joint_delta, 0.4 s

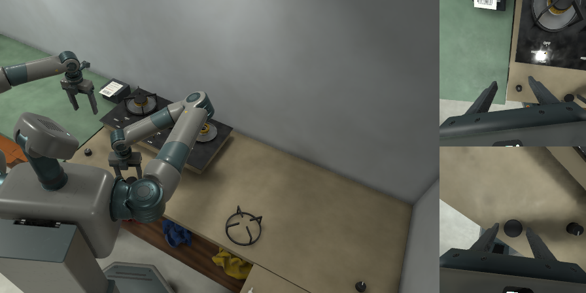R joints 95 19 -115 129 -102 69 -73, 404 -49 887, 0 0 -100, 9 -100 0, 77. L joints 100 35 -97 91 -82 89 -135, 660 200 1053, 0 0 -100, -18 -98 0, 87. Torso joints 739. Base. Camera -449 -463 2116, 66 2 -75, 7 -100 4

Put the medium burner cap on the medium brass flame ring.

R491499494496488498501490 B500500500
